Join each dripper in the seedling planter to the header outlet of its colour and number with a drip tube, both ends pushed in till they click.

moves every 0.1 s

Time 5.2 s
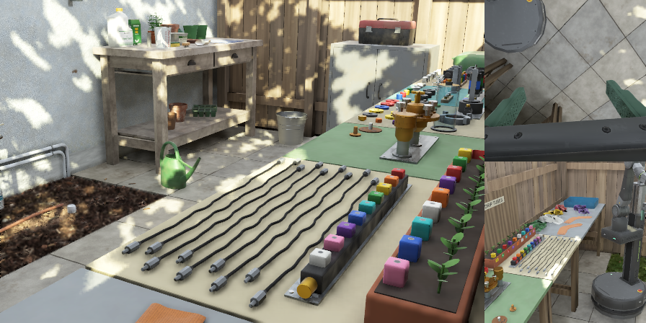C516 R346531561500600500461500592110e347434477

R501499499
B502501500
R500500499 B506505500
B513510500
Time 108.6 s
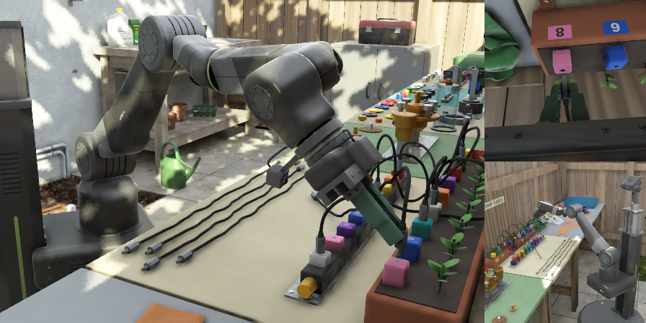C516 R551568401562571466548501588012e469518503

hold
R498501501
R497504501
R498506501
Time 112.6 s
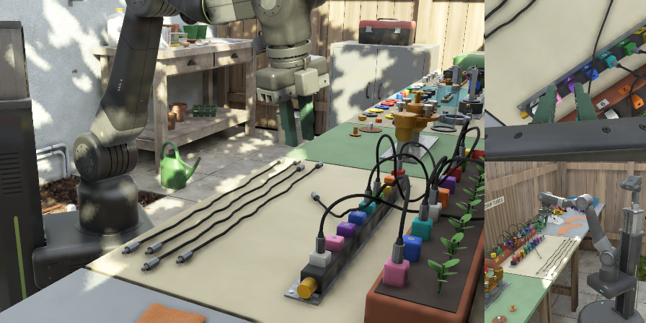C516 R527555470515598513582480553024e458494533

R518519564519510513500
R523522563519510513500
R527523561519510512500
R526524560519510512500
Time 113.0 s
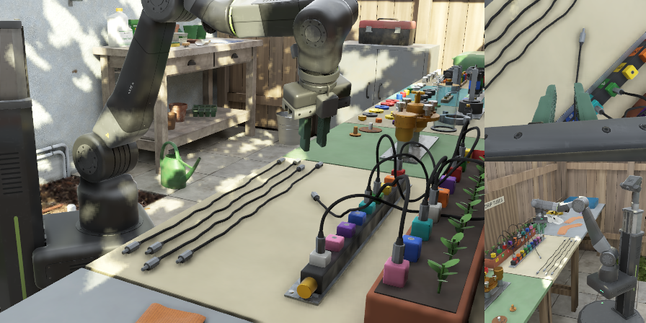C516 R536564495501593538592485535024e466497536

R522527556519510512500
R517533550519510512500
R511539541518509511500
R505543533517509510500
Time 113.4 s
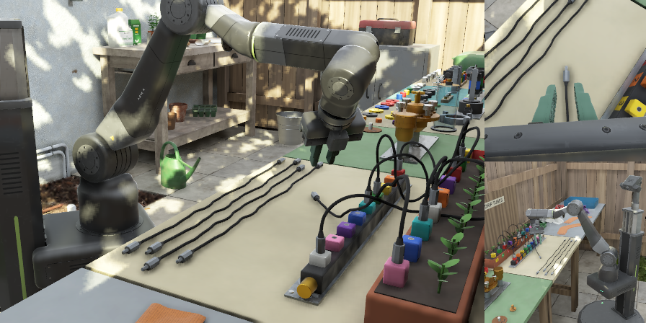C516 R542576513493581558598493521024e476503535

R501540525513507508500
R499533517509505506500
R498522511505503503500
R498513506
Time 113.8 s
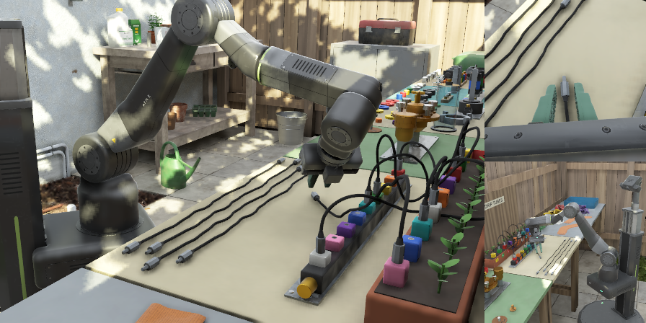C516 R543591521491571570599500512024e481508532

R499506503
R499501502500500500500
R499499501
hold
R499500500
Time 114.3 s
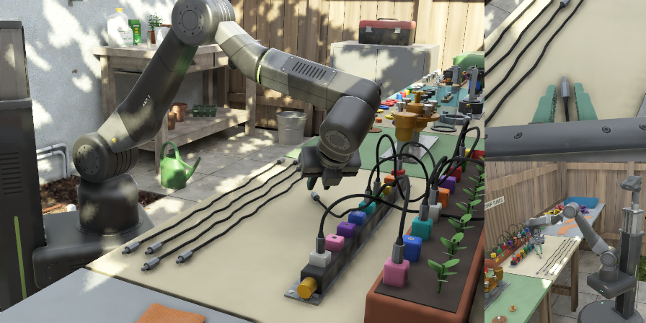C516 R542592521491571570599500512024e482508532

R499503501
R499506503
R499509505
R499511505
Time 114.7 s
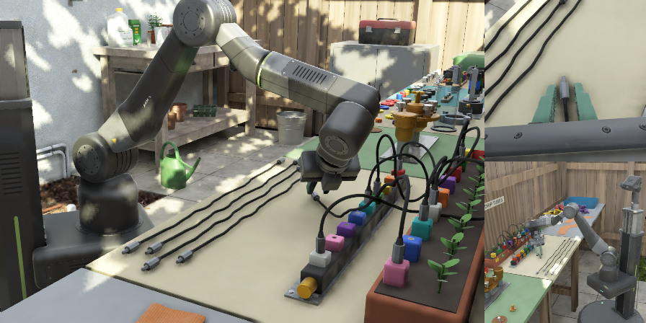C516 R542595522491571570599500512024e482508532

R498510505
R499507504
R499504502
hold
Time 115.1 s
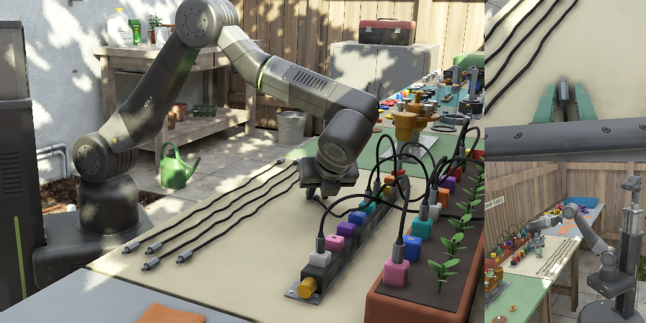C516 R542599524491571570599500512024e483509532

hold
hold
hold
R499499501500500500476
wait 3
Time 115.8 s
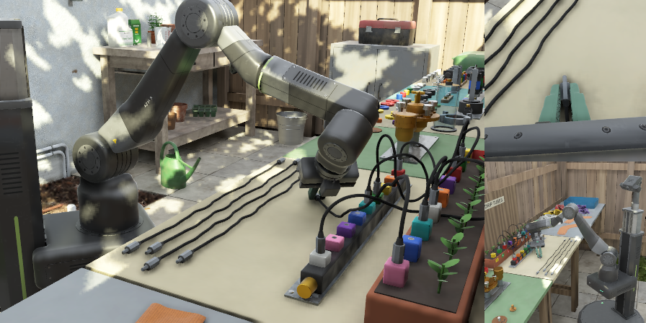C516 R542599524491571570599500512012e483509532

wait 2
R499498500
R499494499
R499488497499499499500
R500478493496498497500
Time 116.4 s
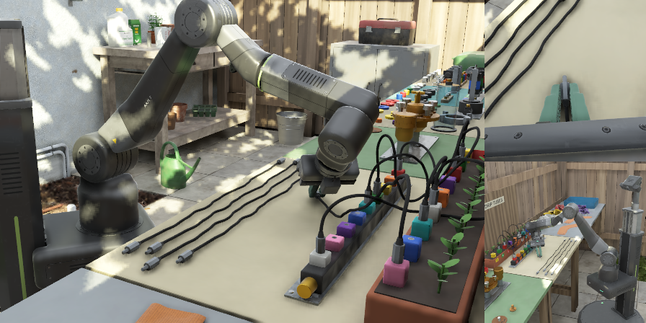C516 R542596523491571570599500513012e483508533

R501469489492496495500
R501459483488493492500
R500455479484491489500
R497456472481490487500
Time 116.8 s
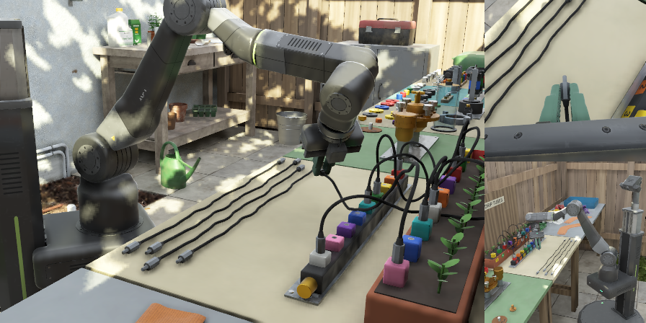C516 R543581516494583556597492522012e476502537

R493462467480489486500
R487470461480488486500
R482478457479489486500
R478483453479489486500
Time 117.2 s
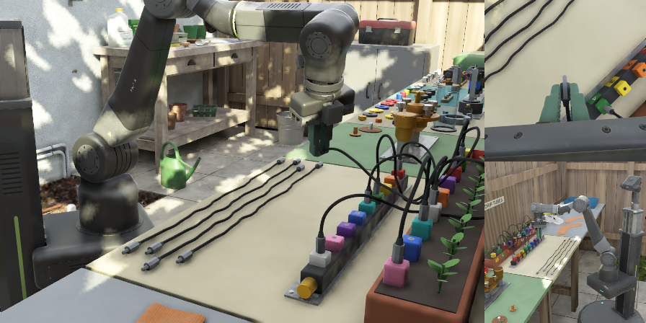C516 R539568500506595530589481542012e464494541

R475486451479489487500
R475488450479489487500
R476488451478489486500
R479490452478489486500
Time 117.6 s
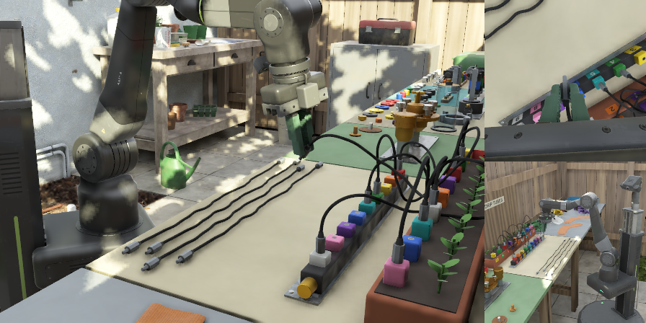C516 R529562479523597503576480562012e452489543

R483493453479489486500
R494501455479489486500
R505509459479489486500
R517518464480489486500
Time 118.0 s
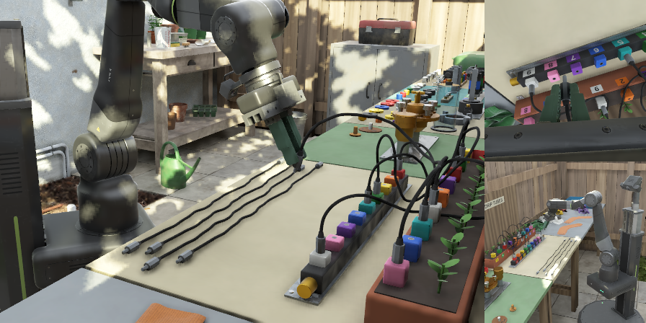C516 R526562459544588480561488578012e445487543

R525524468481490487500
R526528473484492489500
R523528479488494491500
R517525486493497494500
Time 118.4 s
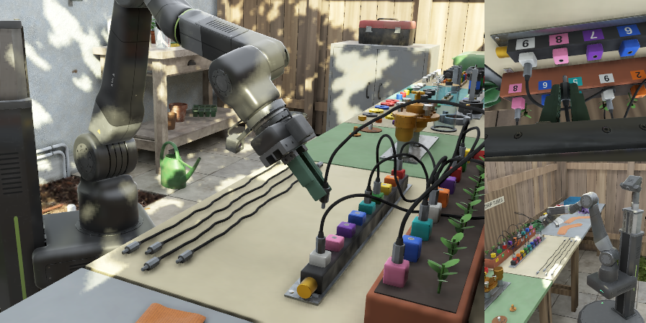C516 R536573447560573467549499587012e451491536

R512521492496498497500
R507514497
R503509500
R500504501
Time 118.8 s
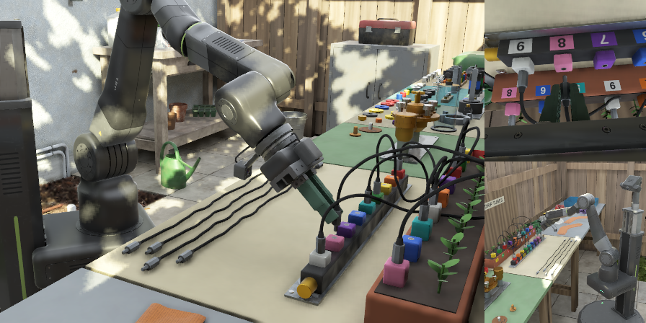C516 R539580445562570466548501588012e455493532

hold
hold
hold
R499501501
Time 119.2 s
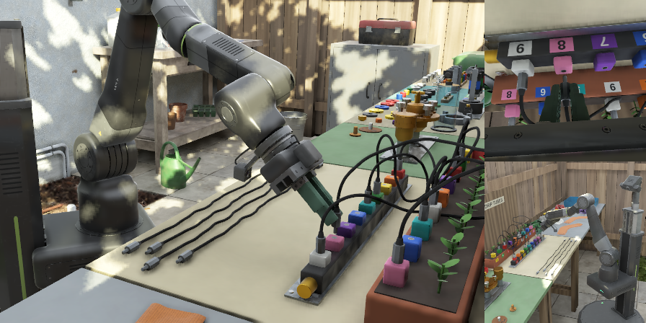C516 R539580445562571466548500588012e455493532

R499504500
R499507500
R499509500
R499510501
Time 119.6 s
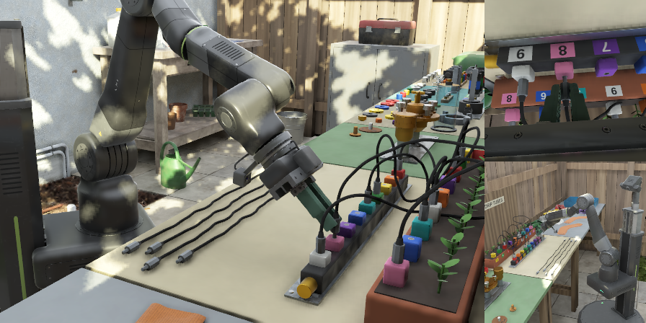C516 R539583445562570466548500588012e456494531

R500512501
R500517501
R500521501
R500522501
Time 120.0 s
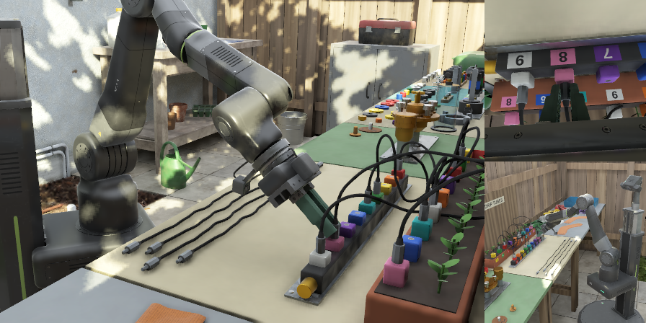C516 R539585445564568465548501588012e457494530

R500522501
R500519501
R500513501503500504500
R500506501
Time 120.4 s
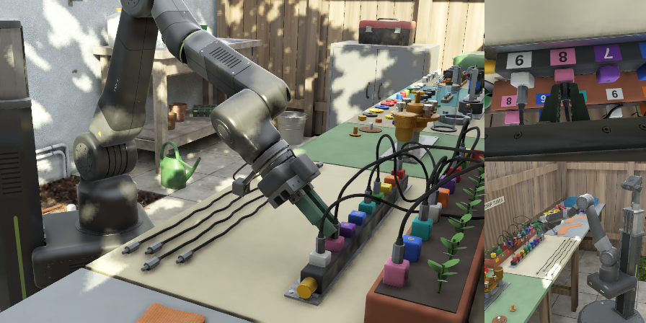C516 R539585445565567464548501588012e457495530

R500499501
R499497501
hold
hold
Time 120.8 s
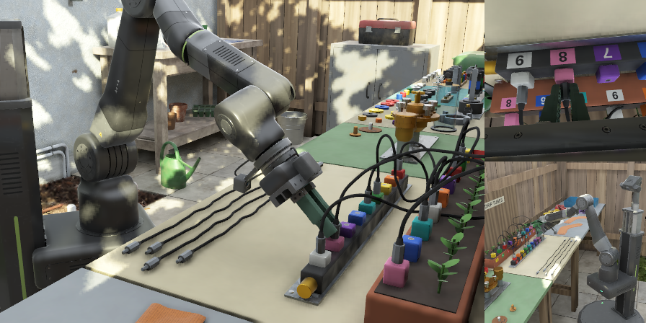C516 R539585445562570466548500588012e457495530

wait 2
R499498501500500500512
hold
R499499501
hold
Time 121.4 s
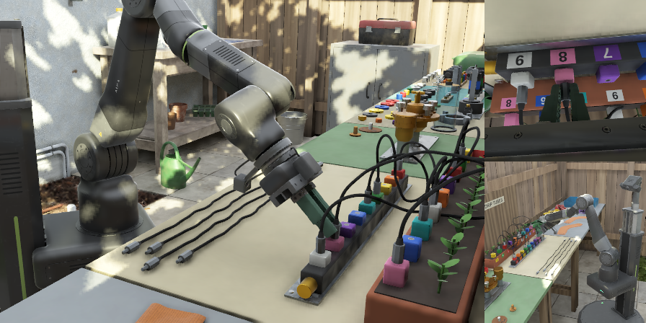C516 R539585445562571466548500588016e457494530

R497496502
R494493504
R490486509502501500500
R486479514504503501500
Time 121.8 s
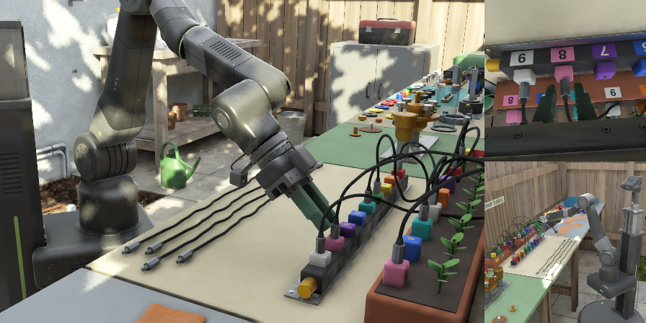C516 R537582446562571466548499588024e454493532

R482470522507505502500
R480465531511508503500
R480463539515511505500
R483465546518513506500
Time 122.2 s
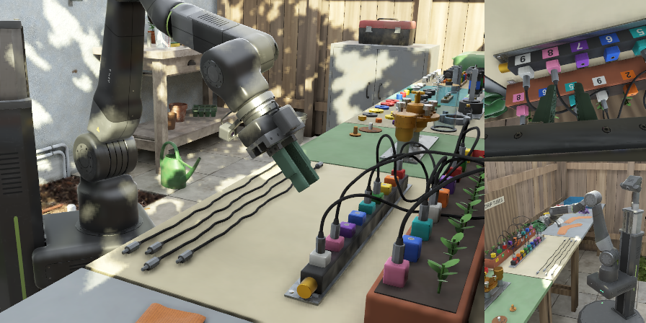C516 R529568458555578471558489581024e444486544

R490473552520514506500
R497483557521515506500
R505494561521515506500
R511501565521515506500
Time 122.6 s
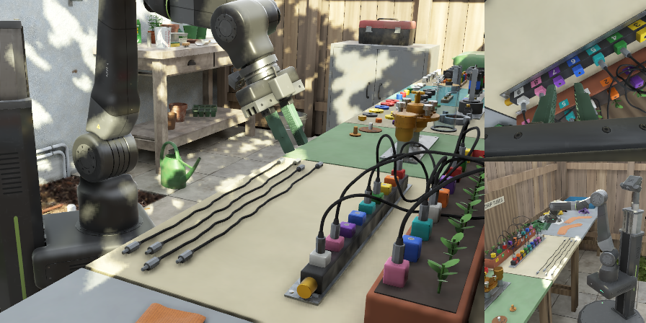C516 R527560481543589485575474560024e438483554

R514506567521514506500
R515508567521514506500
R515508567521514506500
R515507568521515506500
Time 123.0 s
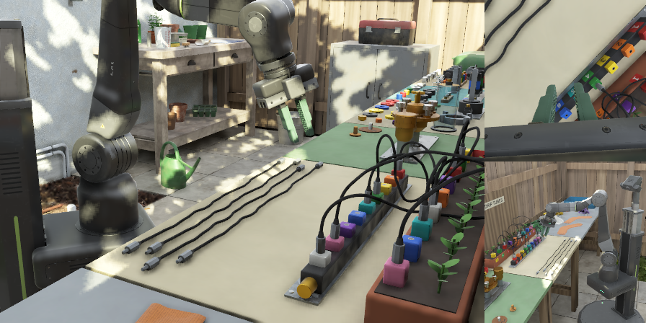C516 R532562505535594501587467537024e439483558

R515507568521515506500
R515508568521514506500
R515508568522514506500
R515508568522515506500
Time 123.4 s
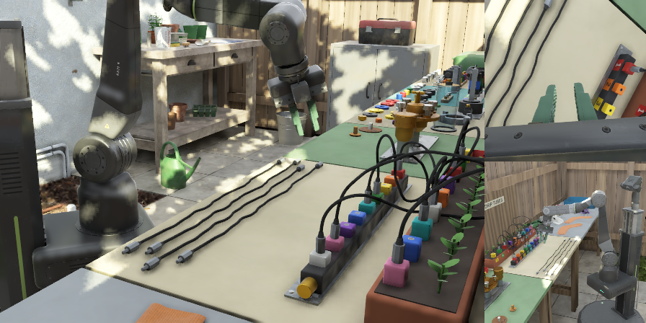C516 R539566537528593525595470504024e442483561

R515508567521515505500
R515509565521514505500
R514515559521514506500
R514523552521515506500
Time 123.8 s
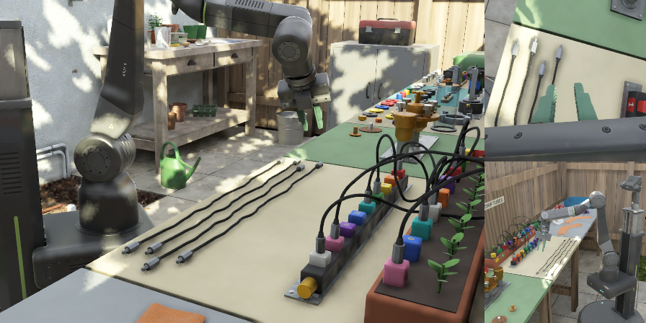C516 R544569560528586543596479479024e446484563

R513533541520514505500
R512538531518513504500
R510538522515510503500
R507533516511507502500
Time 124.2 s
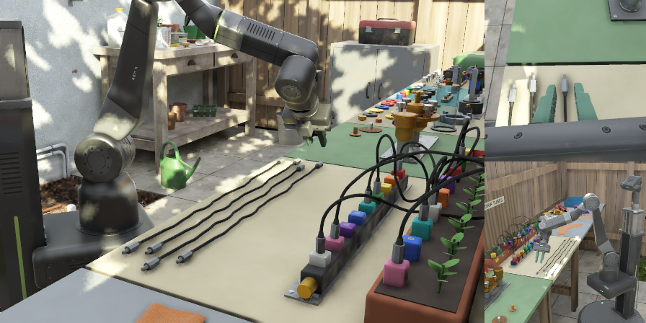C516 R549583576532575558590495457024e456488562

R504523509506504501500
R502513505
R500505503
hold
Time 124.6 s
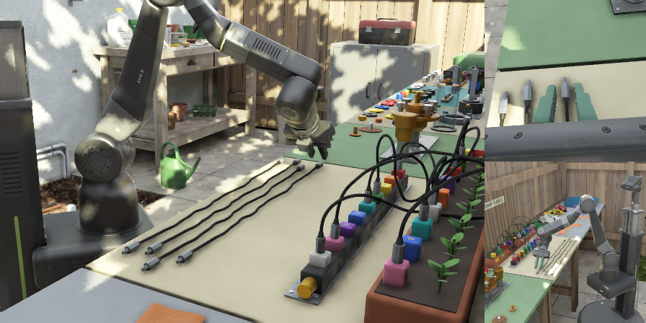C516 R551592580534571562588500453024e461490562

hold
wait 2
R500503501
R501507502
R501510503
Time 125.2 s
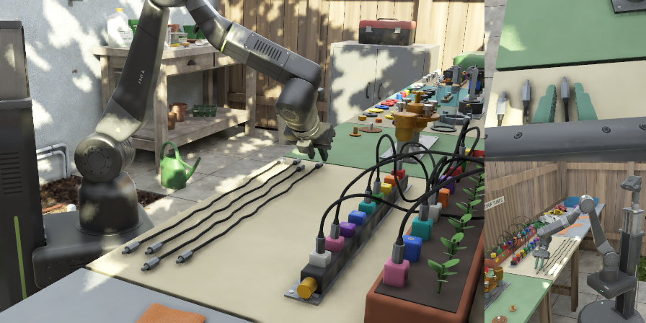C516 R551593580534571562588500453024e463490562

R501510504500501500500
R502510504
R501508503
R500504502
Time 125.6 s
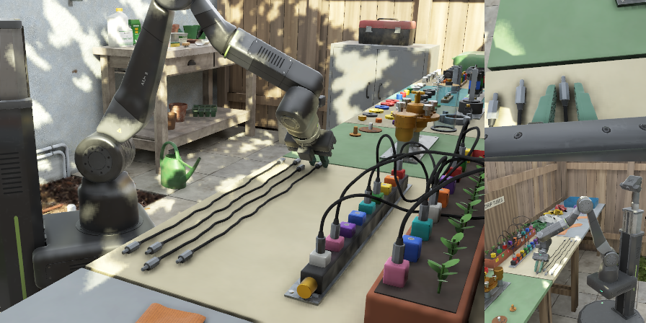C516 R552598581534571562588500452024e466492562

hold
hold
hold
R499499500500500500476
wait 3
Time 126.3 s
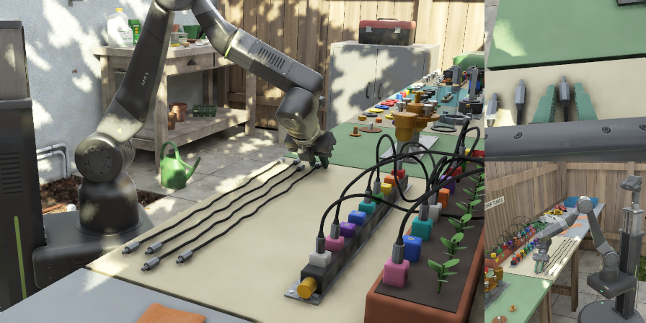C516 R552598582534571562588500452018e466492562

hold
hold
R499496500
R498491498499499500500
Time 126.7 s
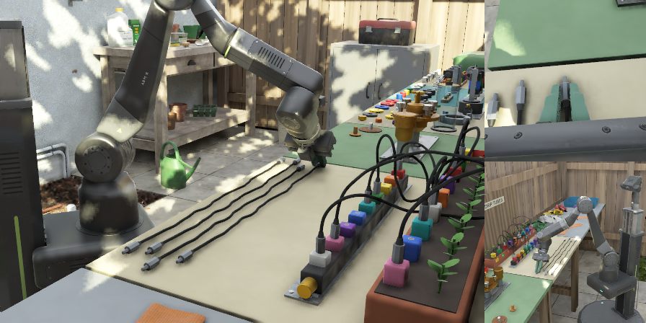C516 R552597581534571562588500452012e466491562

R497482495496497499500
R494472491493495498500
R492461487488492498500
R491453483483489497500
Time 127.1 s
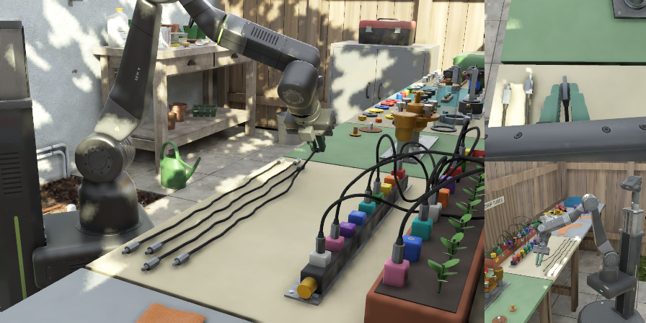C516 R550587578531576557591494459012e457488563

R497451481478486496500
R507454481476485495500
R522460485475484495500
R536466488475484495500
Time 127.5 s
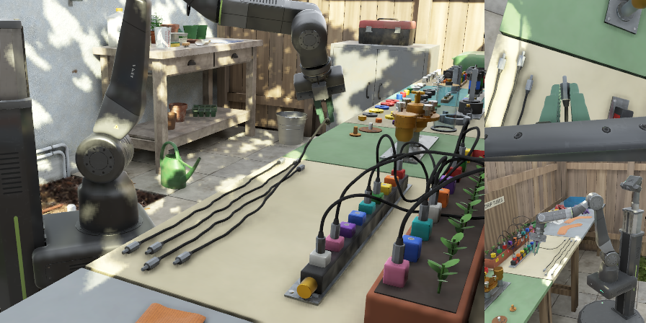C516 R555566569527591532596476488012e451486566

R546471490475484495500
R551473489476484495500
R553476487476484495500
R553480483475484495500
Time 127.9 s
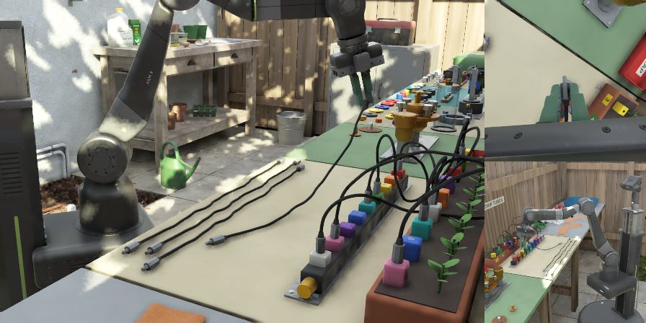C516 R574556565528596508594471517012e466492570

R552484478475484494500
R552487474475483494500
R551492471475483494500
R550498471475484495500
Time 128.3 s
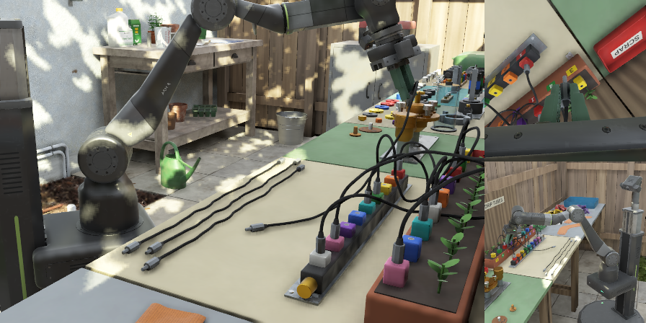C516 R600550553538590478582478552012e484502573

R547506472475484495500
R545515473476484494500
R540522476478485494500
R535527480482488496500
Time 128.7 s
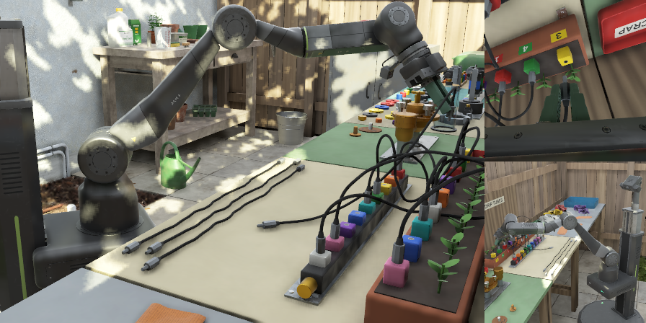C516 R616555543549578461569492572012e496513573

R527529485487491497500
R518527489492495498500
R509519493
R504512497499499499500
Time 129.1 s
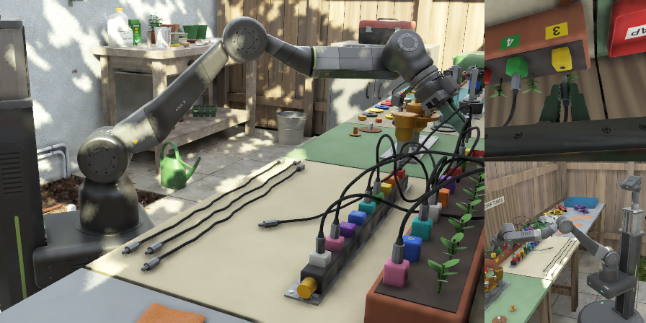C516 R625567538554571456563500578012e502520572

R501506499
hold
hold
hold
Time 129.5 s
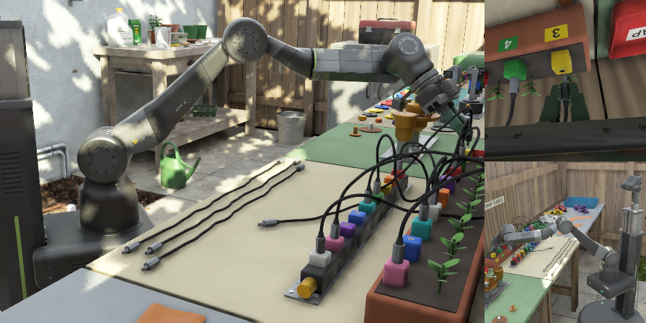C516 R626568538555571456563500578012e502520572

hold
R498499501
hold
hold
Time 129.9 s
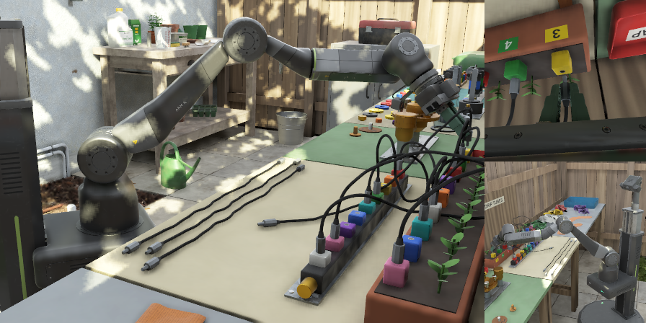C516 R626568538555571456563500578012e502520572

R498499500
hold
hold
R498500500
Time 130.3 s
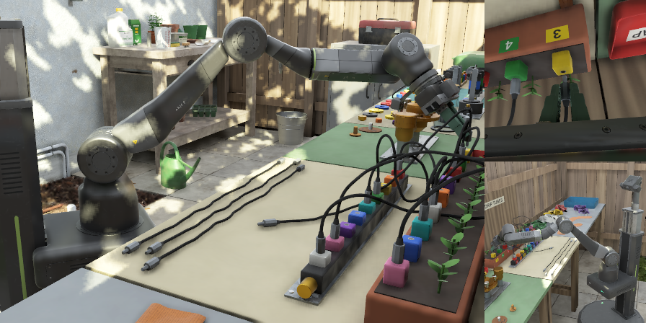C516 R625568538555571456563500578012e502520572

R497503500
R497505500
R498507501
R498508501
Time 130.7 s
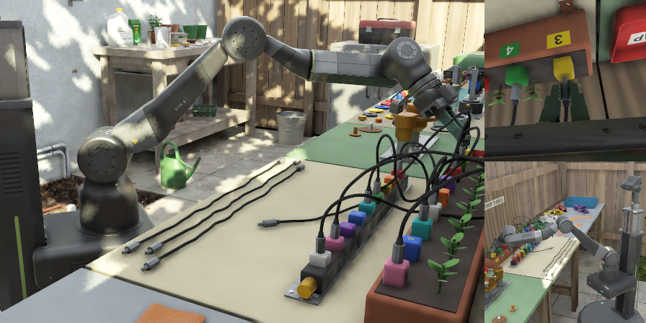C516 R625571538555571456563500578012e502519572

R498510501
R499514500
R499518500
R499523500
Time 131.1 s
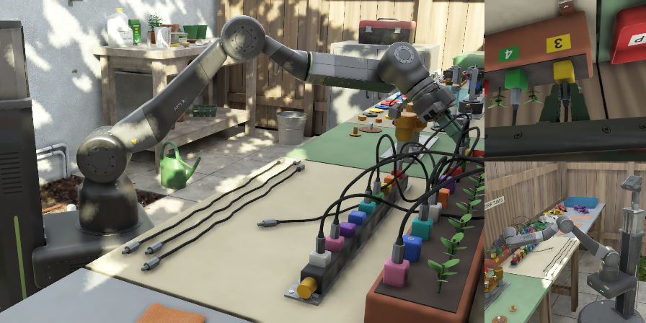C516 R625573538557569455562499578012e502519572

R499527500
R499526500
hold
R498519500
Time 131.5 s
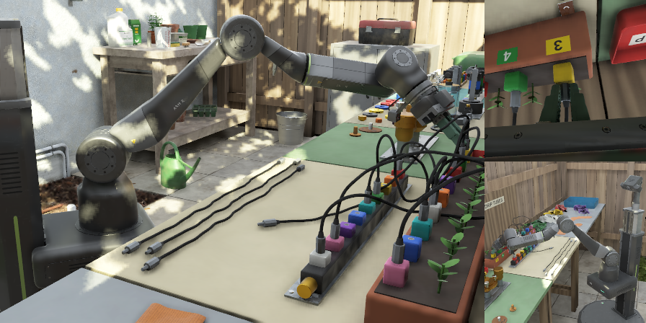C516 R625573538558567454562499578012e502519572

R498511500
R498504500
R498497500
R498496500
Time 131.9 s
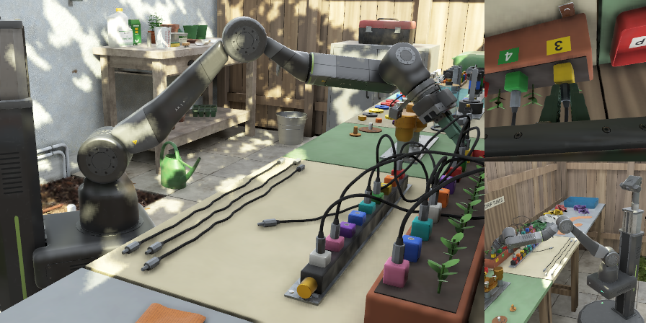C516 R625573538555571456563500578012e502520572

hold
hold
hold
hold
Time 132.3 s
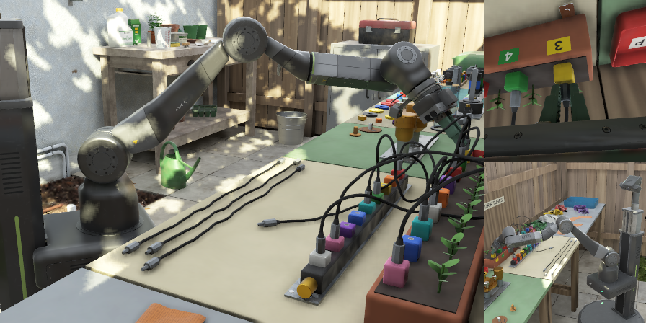C516 R625573538555571456562500578012e502520572

R498497501500500500512
hold
R499498501
hold
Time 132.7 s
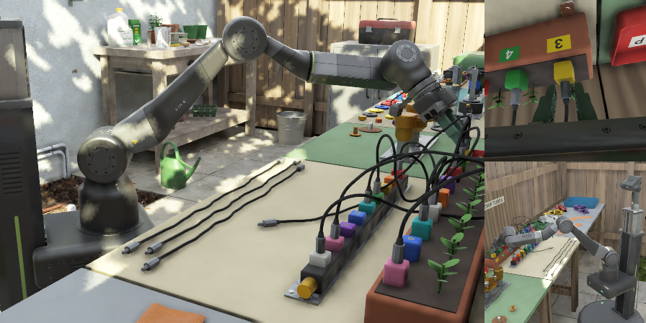C516 R625572538555571456562500578024e502520572

R497499502
R494493504
R488484507500499501500
R481477508500498503500
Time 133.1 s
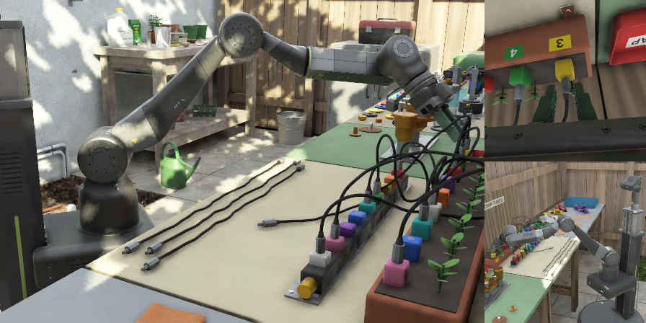C516 R623570539555572456562500578024e500517572

R472468507501496508500
R464463505502494512500
R456463500503492516500
R449469495504491520500
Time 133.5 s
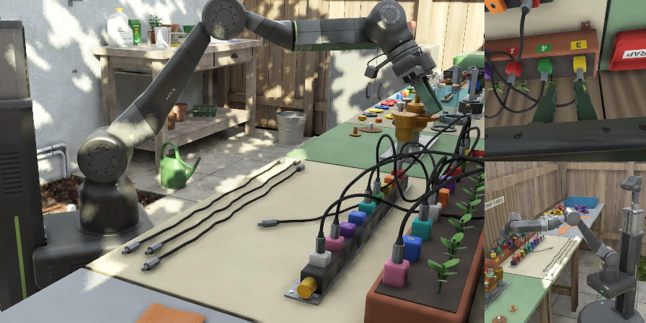C516 R606554541544582464553509584024e490507572

R443479490504490522500
R439488487504489522500
R436498484504489522500
R434504482503489523500
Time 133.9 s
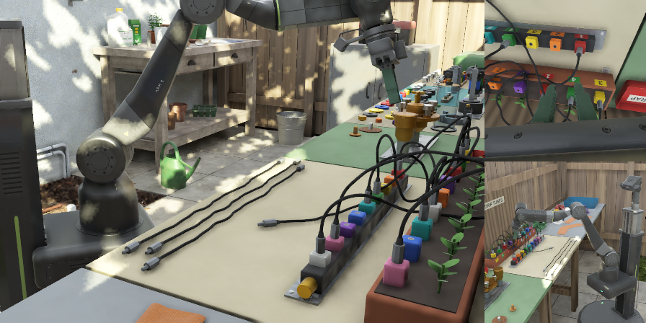C516 R584550536524593473537517591024e479499567

R435509478503490523500
R438510475504490523500
R443513469504490523500
R447516463503489523500
